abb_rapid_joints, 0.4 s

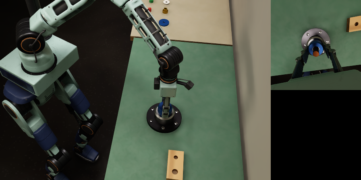R joints -47 52 -48 89 43 58 135, 564 146 81, 1 0 -100, 51 -86 0, 57. Torso joints 393. Camera 887 -570 1138, -35 53 -77, 84 55 0
MoveAbsJ [-46.5,51.9,-47.9,89.3,43.2,58.2,135.4], vmax, fine, tool0;
g_MoveTo 57.2;
Set_torso [393.4];

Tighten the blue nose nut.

MoveAbsJ [-47.9,53.3,-50.6,89.1,46.2,60.0,150.6], vmax, fine, tool0;
g_MoveTo 45.1;
